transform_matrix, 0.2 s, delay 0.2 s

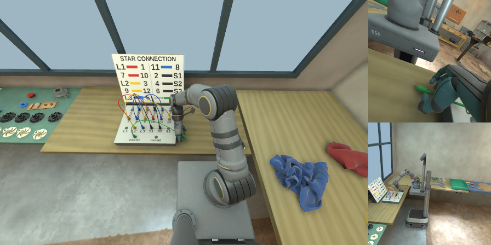R 321 161 23, -11 -32 -94, -95 32 0, 16, tips 14 19 91, 14 59 92, 5 37 63. Base. Head 0 57. Camera 9 160 663, 54 0 -84, 0 -100 0
matrix: -0.307 -0.946 -0.106 0.321 -0.891 0.325 -0.316 0.161 0.334 -0.003 -0.943 0.023; gripper: 0.016; thumb: 0.014 0.019 0.091; index: 0.014 0.059 0.092; middle: 0.005 0.037 0.063
base: 0.000 0.000 0.000
head: -0.002 0.999

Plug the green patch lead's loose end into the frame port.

matrix: -0.401 -0.902 -0.157 0.316 -0.838 0.431 -0.335 0.156 0.370 -0.003 -0.929 0.007; gripper: 0.008; thumb: 0.015 0.023 0.091; index: 0.016 0.051 0.092
head: -0.003 0.999
